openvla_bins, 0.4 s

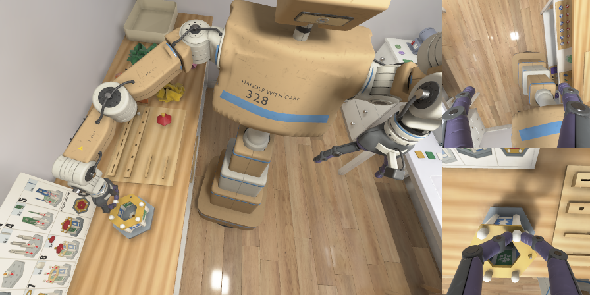R -407 205 807, -8 50 86, 7 -86 50, 10, tips 0 -13 146, 0 13 146. L 311 45 512, -8 49 86, -97 -24 5, 126, tips 0 75 146, 0 -74 147. Base. Camera 972, 8 -50 -86

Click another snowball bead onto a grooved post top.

128 130 131 128 128 128 0 128 128 128 128 128 128 128 128 128 128 128 128 255 128 128 128 128 128 128 128 128 128
